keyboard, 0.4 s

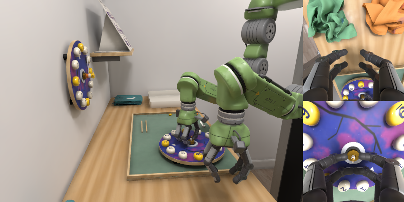R 141 422 782, 0 100 0, -64 0 -77, 21, tips 18 -19 130, 18 18 130, -18 6 126, -18 -7 126. L 185 340 457, 0 100 0, -99 0 12, 29, tips 19 23 147, 18 -23 146, -18 -23 146, -18 22 146. Base. Camera 463, -1 29 96, 100 2 0

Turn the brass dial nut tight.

R> d1 r1 w2 e7 x15 thumb 0 4 -2 index 0 -5 -4 middle 0 -3 -1 ring 0 4 -1 L> x1
